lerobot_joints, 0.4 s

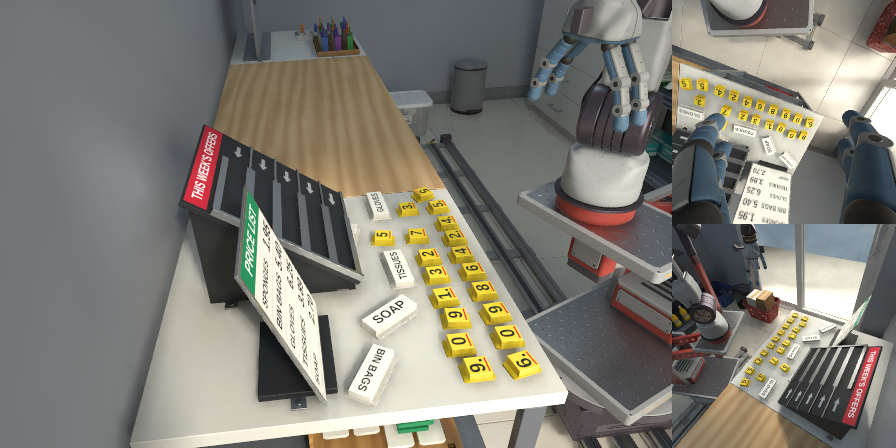R joints -23 -14 116 0 78 -67, 583 121 364, 0 0 -100, 0 100 0, 126, tips 18 -74 147, 18 74 147, -18 74 147, -18 -74 147. Torso joints 376. Base. Camera 1222 575 629, -38 -75 -55, -88 47 -4
{"j1.pos": -22.8, "j2.pos": -13.9, "j3.pos": 116.3, "j4.pos": -0.1, "j5.pos": 77.5, "j6.pos": -67.2, "grip.pos": 100, "thumb_x.pos": 18.4, "thumb_y.pos": -73.8, "thumb_z.pos": 146.7, "index_x.pos": 18.4, "index_y.pos": 73.7, "index_z.pos": 146.7, "middle_x.pos": -18.4, "middle_y.pos": 73.7, "middle_z.pos": 146.7, "ring_x.pos": -18.4, "ring_y.pos": -73.7, "ring_z.pos": 146.7, "t1.pos": 375.6, "forward.pos": 0.0, "left.pos": 0.0, "turn_left.pos": 0.0}

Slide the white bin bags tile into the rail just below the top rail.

{"j1.pos": -23.6, "j2.pos": -15.3, "j3.pos": 117.9, "j4.pos": 0.0, "j5.pos": 77.3, "j6.pos": -66.3, "grip.pos": 100, "thumb_x.pos": 18.4, "thumb_y.pos": -73.8, "thumb_z.pos": 146.7, "index_x.pos": 18.4, "index_y.pos": 73.6, "index_z.pos": 146.7, "middle_x.pos": -18.4, "middle_y.pos": 73.6, "middle_z.pos": 146.7, "ring_x.pos": -18.4, "ring_y.pos": -73.6, "ring_z.pos": 146.7, "t1.pos": 334.0, "forward.pos": -0.1, "left.pos": -0.1, "turn_left.pos": 0.0}
